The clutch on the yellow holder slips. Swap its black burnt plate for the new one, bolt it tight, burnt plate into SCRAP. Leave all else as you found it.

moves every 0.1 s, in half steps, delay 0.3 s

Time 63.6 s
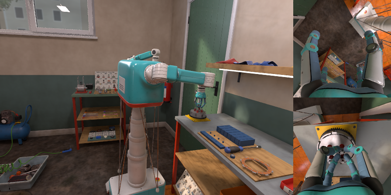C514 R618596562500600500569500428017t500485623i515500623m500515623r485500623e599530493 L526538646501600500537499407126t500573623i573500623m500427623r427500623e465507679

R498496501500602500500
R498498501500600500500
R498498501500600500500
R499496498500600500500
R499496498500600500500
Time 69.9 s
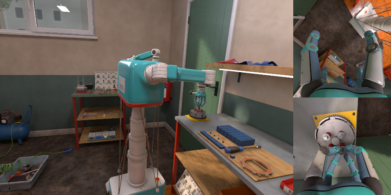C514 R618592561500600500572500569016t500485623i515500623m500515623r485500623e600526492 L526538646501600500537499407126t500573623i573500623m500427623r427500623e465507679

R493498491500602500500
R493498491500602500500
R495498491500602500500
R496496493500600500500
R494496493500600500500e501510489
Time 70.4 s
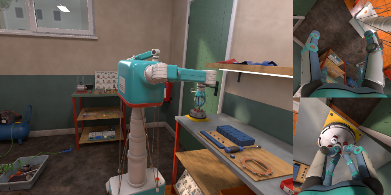C514 R616592559500600500598500482016t500485623i515500623m500515623r485500623e600527490 L526538646501600500537499407126t500573623i573500623m500427623r427500623e465507679

R493498491500602500500
R493498491500602500500
R494496493500600500500
R494498493500602500500
R495498491500602500500
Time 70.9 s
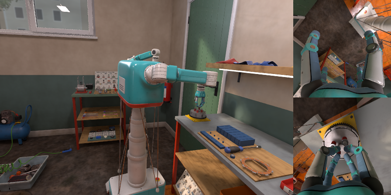C514 R615592557500600500541500409016t500485623i515500623m500515623r485500623e601528487 L526538646501600500537499407126t500573623i573500623m500427623r427500623e465508679

R495498491500602500500
R494496493499602498500
R494496493499602498500
R493498491500600500500
R493498491500600500500
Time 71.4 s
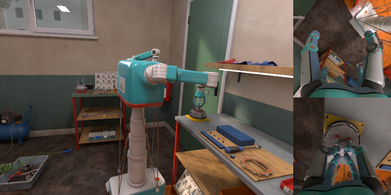C514 R614592555500600500448500415016t500485623i515500623m500515623r485500623e601529485 L526538645501600500537499407126t500573623i573500623m500427623r427500623e465508679

R494498493500602500500
R494498493500602500500
R495496491500602500500
R495496491500600500500
R494498493500600500500
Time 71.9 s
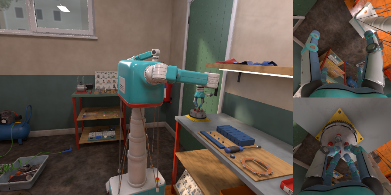C514 R613592553500600500400500495016t500485623i515500623m500515623r485500623e601530482 L526538646501600500537499407126t500573623i573500623m500427623r427500623e465508679

R494498493500602500500
R493498491500602500500
R494500493500590500500
R496506495500574500500
R497514497500554500500
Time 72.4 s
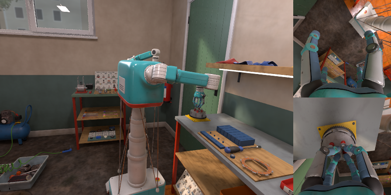C514 R611592551500600500438500579016t500485623i515500623m500515623r485500623e601532480 L526538646501600500537499407126t500573623i573500623m500427623r427500623e465508679

R497518497500532500500
R498514499500516500500
hold
hold
hold
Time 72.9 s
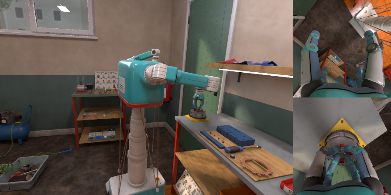C514 R611596550500600500479500598016t500485623i515500623m500515623r485500623e601535479 L526538645501600500537499407126t500573623i573500623m500427623r427500623e465508679

hold
R499500498t500504500i496500500m500496500r504500500
R499504498500492500500t500505498i493500497m500494497r507500497
R498504499500454500500t500515491i478500486m500479487r521500487
R498500501500414500500t500503498i495500498m500496498r504500498
R498500501500394500500t500505498i492500496m500493497r508500496
R498500499500390500500t500505498i491500496m500492497r509500496
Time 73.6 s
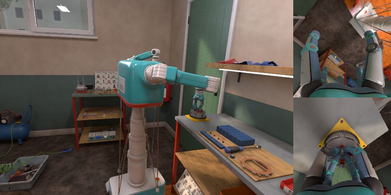C514 R611597550500600500465500594007t500490622i511500622m500511621r489500622e601535479 L526538645501600500537499407126t500573623i573500623m500427623r427500623e465508679

R498500501500390500500t500507497i489500495m500491496r510500495
R498500501500390500500t500508496i488500494m500489494r512500494
R498502501500390500500i487500493m500488493r513500493
R498502501500390500500t500509495i486500492m500487493r514500492
R498502501500390500500t500510494i484500490m500486491r515500491
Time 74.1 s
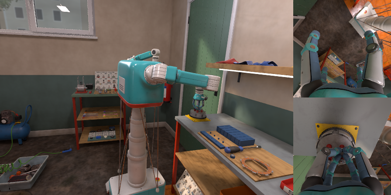C514 R611597550500600500402500519007t500490622i511500622m500510622r489500622e601533480 L525538645501600500537499407126t500573623i573500623m500427623r427500623e465508679

R498502501500390500500t500511494i483500490m500485491r516500490
R498502501500390500500i482500489m500483490r518500490
R498502501501390502500t500512493i481500488m500482489r519500488
R498502501501390502500t500513492i480500487m500481488r520500487
R498502501502390499500t500514492i479500486m500480487r521500486
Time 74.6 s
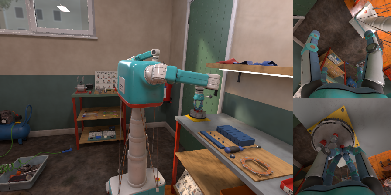C514 R611597550500600500426500432007t500490622i511500622m500510622r489500622e601531480 L525538645501600500537499407126t500573623i573500623m500427623r427500623e465508679

R498502501502390499500t500515491i477500485m500479486r522500485
R498502501500390500500t500515490i476500484m500478485r523500484
R498502501500390500500t500516490i476500483m500477484r524500483
R496502501500390500500r524500484
R496502501501390502500t500515490m500478484
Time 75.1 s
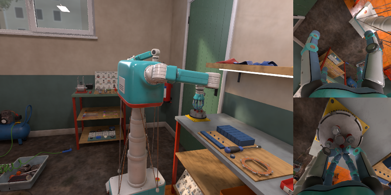C514 R611597550500600500520500402006t500491622i511500622m500510622r489500622e602529480 L525538645501600500537499407126t500573623i573500623m500427623r427500623e465508679

R496502501501390502500i476500484r523500484
R496502501500390500500
R496502501500390500500
R496502501501390502500
R496502499499390502500
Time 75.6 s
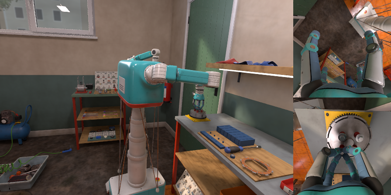C514 R611597550500600500595500467006t500491622i511500622m500510622r489500622e602528480 L526538645501600500537499407126t500573623i573500623m500427623r427500623e465508679

R496502499500390500500
R498502499500390500500
R498502499498390501500
R498502499498398501500
R498504499498434501500
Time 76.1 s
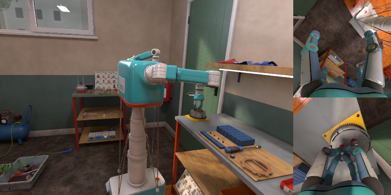C514 R611597550501600500576499565006t500491622i511500622m500510622r489500622e602527480 L525538646501600500537499407126t500573623i573500623m500427623r427500623e465508679

hold
hold
hold
R498500499t500514491i478500485m500480486r521500485
R498498499t500507496i488500493m500489493r512500493
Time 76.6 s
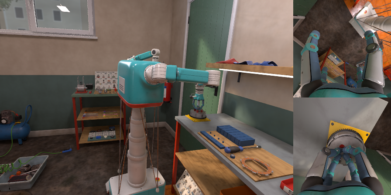C514 R611597550501600500527500596006t500491622i511500622m500510622r489500622e602527481 L525538645501600500537499407126t500573623i573500623m500427623r427500623e465508679

R498496499t500498500i500500499m500500499r501500499
R498494499500506500500t500495501i504500501m500504501r496500501
R498494499500546500500t500495501i505500501m500505501r496500501
R498494499500586500500t500496501r496500501
R498496501500604500500t500499501m500502501r498500501
R500498500500608500500i501500500r499500500
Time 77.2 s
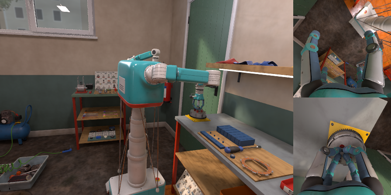C514 R611596550500600500541500591013t500486623i513500623m500513622r487500623e602526481 L526538646501600500537499407126t500573623i573500623m500427623r427500623e465508679

R500498500500610500500i499500500
R498498501500610500500i499500500r501500500
R498496501502608499500
R498496499502608499500
R499498498500608500500e500498500
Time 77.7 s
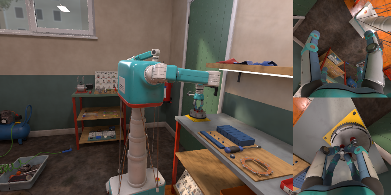C514 R611596550500600499599500513016t500485624i515500623m500515623r485500623e602528481 L526538645501600500537499407126t500573623i573500623m500427623r427500623e465508679

R499498498500610500500
R498498501500608500500
R498498501500608500500
R499498498500608500500
R499498498500610500500
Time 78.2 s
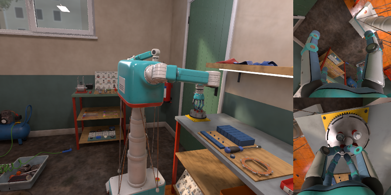C514 R611596550500600500562500422016t500485624i515500623m500515623r486500624e602528480 L526538646501600500537499407126t500573623i573500623m500427623r427500623e465507679

R498496501500608500500
R498496501500608500500
R498498501500608500500
R498498499500608500500
R499496498500608500500
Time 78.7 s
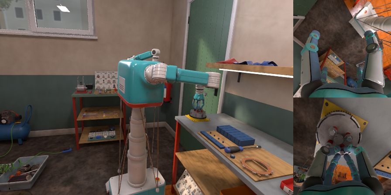C514 R611596550500600500464500407016t500485624i515500623m500515623r486500624e602529480 L526538646501600500537499407126t500573623i573500623m500427623r427500623e465507679

R499496498500610500500
R498498501500610500500
R498498501500608500500
R498498501500608500500
R498498501500608500500e500498500
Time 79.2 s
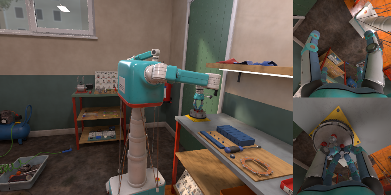C514 R611596550500600501401500484016t500485624i515500623m500515623r486500624e601531479 L526538646501600500537499407126t500573623i573500623m500427623r427500623e465507679

R499498498500608500500
R499496498500608500500
R498496501500610500500
R498498501500602500500
R499498498500562500500
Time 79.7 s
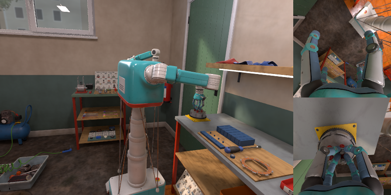C514 R611596550500600500435500576016t500485624i515500623m500515623r486500624e601532479 L526538646501600500537499407126t500573623i573500623m500427623r427500623e465507679

R499496498500522500500
hold
hold
R498498501
hold
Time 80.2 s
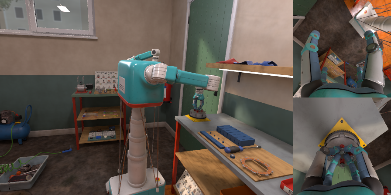C514 R611596550501600500479500598016t500485624i515500623m500515623r486500624e601533479 L526538646501600500537499407126t500573623i573500623m500427623r427500623e465507679

hold
R498498501
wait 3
R500500500t500504498i495500498m500495498r505500498
R500504500500492500500t500515492i480500489m500480489r520500488
R498504499500454500500t500504498i495500497m500494497r506500497
R498500499500414500500t500507497i490500495m500492496r510500495
R498500501498394501500t500508496i489500494m500490495r512500494
R498502501498390501500t500509495i488500493m500489494r513500493
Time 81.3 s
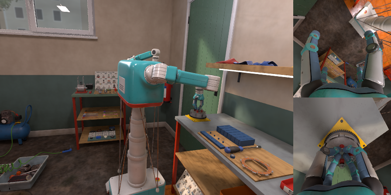C514 R611597550501600500472500596008t500489622i511500622m500510621r489500622e601533480 L525538645501600500537499407126t500573623i573500623m500427623r427500623e465507679

R498502501500390500500t500509495i486500492m500488493r514500492
R500502500500390500500t500510494i485500491m500487492r515500491
R500502500500390500500t500511494i484500490m500486491r516500490
R500502500500392500500t500512493i483500489m500484490r517500489
R500502500500390500500i481500489r518500489
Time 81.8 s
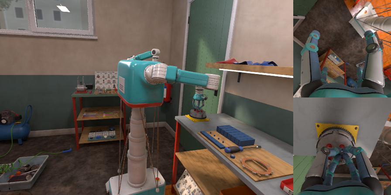C514 R611597550500600500402500519007t500489622i511500622m500510621r490500622e601531480 L525538645501600500537499407126t500573623i573500623m500427623r427500623e465507679

R500502500500390500500t500513492i480500487m500482488r519500487
R501502502502392499500t500514492i479500487m500481488r520500487
R501502502502390499500t500514491i478500485m500480486r521500485
R499502502500390500500t500515490i477500484m500479485r522500484
R499502502500390500500t500516490i476500483m500478484r524500483
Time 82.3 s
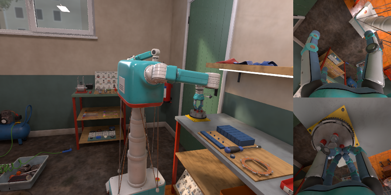C514 R611597550500600499426500433007t500489622i512500622m500510621r490500622e601530480 L525538645501600500537499407126t500573623i573500623m500427623r427500623e465507679

R499502502502390499500t500516489i475500482m500477483r524500482
R499502502502390499500t500517489i474500481m500476482r525500481
R499502502501390502500t500518488i473500480m500475481r526500480
R497502505501390502500i472500479m500474480r527500479
R497502503500392500500t500519487i471500478m500473479r528500478
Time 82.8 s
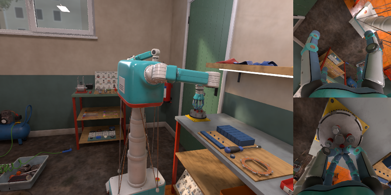C514 R611597550501600500520500402007t500490621i512500622m500510621r490500622e602528480 L525538645501600500537500407126t500573623i573500623m500427623r427500623e465507679

R497502503500390500500t500520486i470500477m500472478r529500477
R497502503501390502500i469500476m500471477r530500476
R497502503501390502500t500521484i469500474m500471475r531500474
R497502503501388502500t500522484i468500473m500470474r532500473
R497502503501390502500t500522483i467500472m500469473r532500472
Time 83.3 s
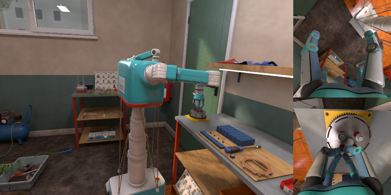C514 R611597550501600499594499467006t500490621i511500622m500510621r490500622e602527481 L525538645501600500537499407126t500573623i573500623m500427623r427500623e465507679

R496502501499390502500t500523483i466500471m500468472r533500471
R494502502498390501500t500524482i466500470m500468471r534500470
R496502501500390500500t500524481i465500468m500467469r534500468
R496504501501398502500t500525480i464500467m500466468r535500467
R496504501498436501500
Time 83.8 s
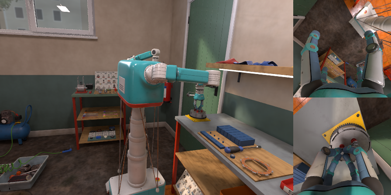C514 R611596550501600500576500565006t500490621i512500622m500510621r490500622e602526481 L526538645501600500537499407126t500573623i573500623m500427623r427500623e465507679

Ri464500466m500466467r536500466
R496504499498496501500
hold
Ri464500467m500466468
R496500499t500519486i470500477m500472478r529500477
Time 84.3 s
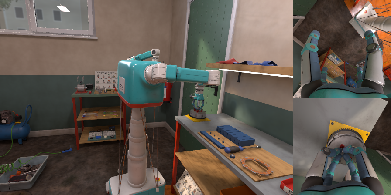C514 R611596550501600500527500596006t500490621i512500622m500510621r490500622e602526481 L525538645501600500537499407126t500573623i573500623m500427623r427500623e465507679

R496498499t500506496i487500493m500489493r512500493
R496496499t500496501i501500500m500503501r497500500
R498494499500508500500t500495502i503500501m500505502r495500501
R498494501500546500500t500495502i504500502m500506502r495500502
R498494501500586500500t500497501
R498498501500604500500t500499500m500501500
R499498498500608500500t500501500
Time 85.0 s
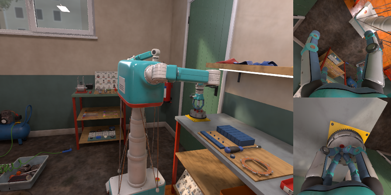C514 R611596550500600500541500591015t500485623i513500623m500514623r486500623e602526481 L526538645501600500537499407126t500573623i573500623m500427623r427500623e465507679

R499498498500608500500r500500499
R499496498500610500500i500500499
R498496501500610500500
R498498501500608500500
R498498501502608499500e501498502
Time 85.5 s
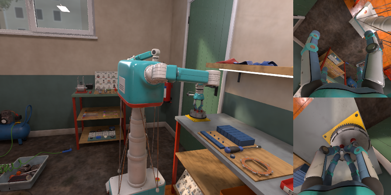C514 R611596550500600500599500513016t500485623i515500624m500515623r485500623e602527481 L526538646501600500537499407126t500573623i573500623m500427623r427500623e465507679

R499498498502608499500
R499496498500608500500
R498496499500608500500
R498498501500608500500
R500498500500608500500
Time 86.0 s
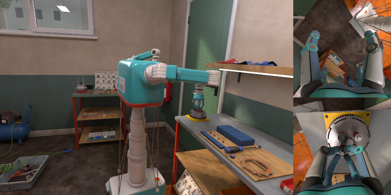C514 R611596550500600500570500428016t500485623i515500623m500515623r485500623e602527481 L526538646501600500537499407126t500573623i573500623m500427623r427500623e465507679

R500498500500608500500
R498498499500608500500
R498498499500608500500
R498496501500608500500
R498496501500608500500
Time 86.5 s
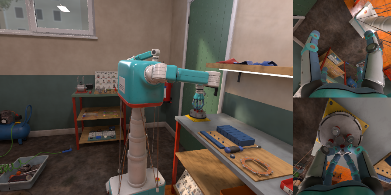C514 R611596550500600500464500407016t500485623i515500623m500515623r485500623e602528480 L526538646501600500537499407126t500573623i573500623m500427623r427500623e465507679

R499498498500608500500
R499498498500610500500
R498498501500610500500
R498498501500608500500
R499498498500608500500
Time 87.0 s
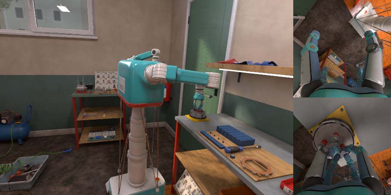C514 R611596550500600500404500473016t500485623i515500623m500515623r485500623e601530480 L526538646501600500537499407126t500573623i573500623m500427623r427500623e465507679

R499496498500608500500e500500500
R498496501500610500500
R498496501500610500500
R498498499500602500500
R500498500500562500500
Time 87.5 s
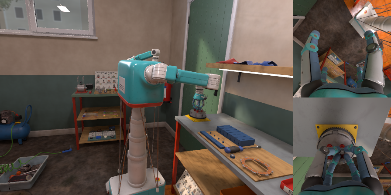C514 R611596550500600500428500569016t500485623i515500623m500515623r485500623e601531480 L526538645501600500537499407126t500573623i573500623m500427623r427500623e465507679

hold
hold
R498496499500500500500
hold
hold
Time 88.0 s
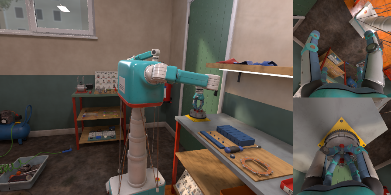C514 R611596550500600500479500598016t500485623i515500623m500515623r485500623e601532480 L526538646501600500537499407126t500573623i573500623m500427623r427500623e465507679

hold
R499498498
hold
R499498498
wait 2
R499502498t500504500i497500500m500496500r503500500
R499504498500492500500i496500500r504500500
R498502499500454500500t500502500i498500500m500498500r502500500
R498500501500414500500t500505497i493500496m500492496r507500496
R500500500500396500500
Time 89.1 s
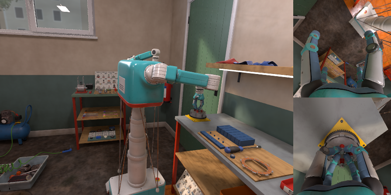C514 R611597550500600500478500598013t500487623i514500623m500514623r486500623e601533480 L526538646501600500537499407126t500573623i573500623m500427623r427500623e465507679

R498500501500392500500t500507497i493500497m500491496r507500497
R500500500500390500500i492500497m500492496r507500497
R500500500500390500500t500507497i491500496m500490495r509500496
R498502501500390500500t500508496i490500495m500489494r510500495
R498502501500390500500t500509495i488500494m500488494r511500494
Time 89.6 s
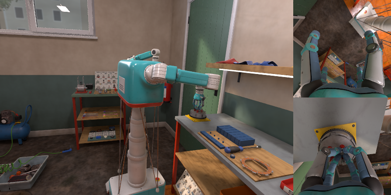C514 R611597550500600500413500549008t500489623i511500622m500511622r489500622e601531480 L525538645501600500537499407126t500573623i573500623m500427623r427500623e465507679

R500502500500390500500i487500493m500487493r512500493
R500502500500390500500t500510494i486500492m500485491r514500492
R500502500500390500500t500511494i485500491m500484491r515500492
R500502500502390499500i484500491m500483490r516500491
R500502500502390499500t500512493i482500490m500482489r517500490
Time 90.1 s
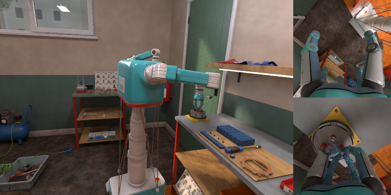C514 R611596550500600500414500450007t500490623i511500622m500511622r489500622e601529480 L525538645501600500537499407126t500573623i573500623m500427623r427500623e465507679

R500502500500390500500t500513492i481500488m500481488r518500489
R498502501500390500500t500514492m500480487r520500488
R498502501500390500500t500515491i479500486m500478486r521500487
R498502501500390500500r521500486
R498502501500390500500m500479486r520500487
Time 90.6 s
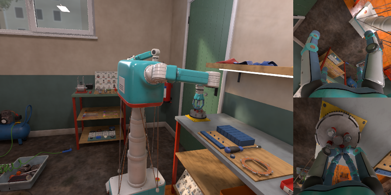C514 R611596550500600500500500400007t500490622i511500622m500511622r489500622e602528480 L525538645501600500537499407126t500573623i573500623m500427623r427500623e465507679

R498502501500390500500t500514492i480500488m500480487
R498502501500390500500t500513492i481500488r519500488
R498502501501390502500
R500502500501390502500t500512493i482500489m500481488r518500489
R500502500500390500500m500482489
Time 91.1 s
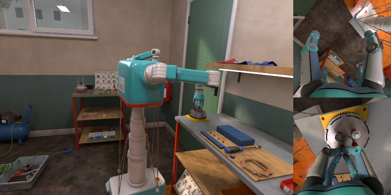C514 R611596550501600500591499458007t500491622i511500622m500511623r489500622e602527481 L525538645501600500537499407126t500573623i573500623m500427623r427500623e465507679

R498502501500390500500r517500490
R498504501500392500500
R500504500500390500500i483500490
R500504500498390501500m500483489
R500504500498398501500t500511493
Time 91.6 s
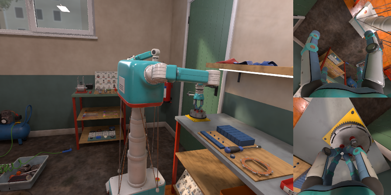C514 R611596550501600500588499548007t500491622i511500622m500511623r489500622e602526481 L525538645501600500537499407126t500573623i573500623m500427623r427500623e465507679

R500504500501436502500r516500490
R500504500501476502500
Rt500512493i482500489m500482489r518500489
Rt500513492i481500488m500480487r519500488
R498502501
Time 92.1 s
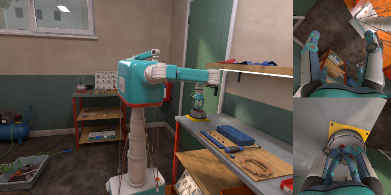C514 R611596550500600501527499596007t500490622i511500622m500511622r489500622e602526481 L525538645501600500537499407126t500573623i573500623m500427623r427500623e465507679

Rt500509494i486500491m500485491r514500491
R498498501t500501498i496500497m500495497r504500497
R498496501t500496501i503500501m500503501r497500501
R498494499500508500500t500495501i504500501m500504501r496500501
R498494499500546500500t500496501i505500502m500505501r496500502
R500496500500586500500i503500501
R500498500500606500500i501500500m500501500r499500500
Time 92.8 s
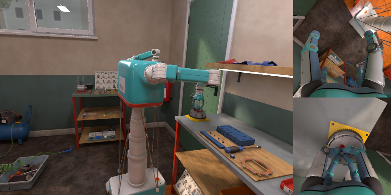C514 R611596550500600500533500594013t500486623i513500623m500513623r487500623e602526480 L526538646501600500537499407126t500573623i573500623m500427623r427500623e465507679

R500498500500608500500
R498496499500608500500t500501500
R498496499500610500500
R498498499500610500500e501496502
R498498501500608500500
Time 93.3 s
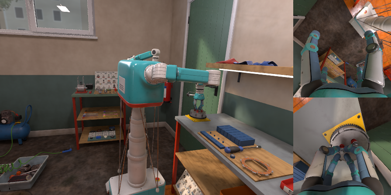C514 R611596550500600500594500534017t500485623i515500623m500515623r485500623e602526480 L526538646501600500537499407126t500573623i573500623m500427623r427500623e465507679

R500496500500608500500
R499496498500608500500
R499498498500608500500
R498498501500608500500
R498498501500610500500
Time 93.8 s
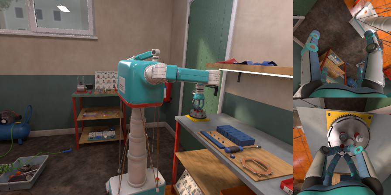C514 R611596550500600500577500436016t500486623i515500623m500515623r485500623e602526481 L526538646501600500537499407126t500573623i573500623m500427623r427500623e465508679

R498498501500610500500
R498496499500608500500
R498496499500608500500
R500498500499608498500
R500498500499608498500
